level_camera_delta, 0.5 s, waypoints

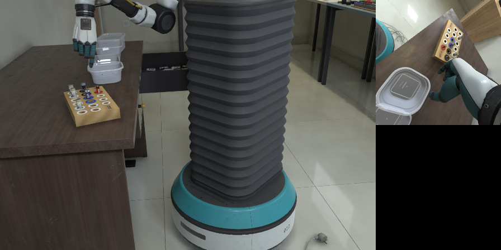R -348 302 1222, -19 93 30, 18 34 -92, 38, tips 15 10 124, 15 83 126, 6 44 74, -10 40 66, -21 39 60. Base. Camera 1141, -1 42 91, 100 3 0

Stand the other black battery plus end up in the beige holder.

R510490609523603521499t500501501i500500500m500500499r500500500l500500500 B500500500
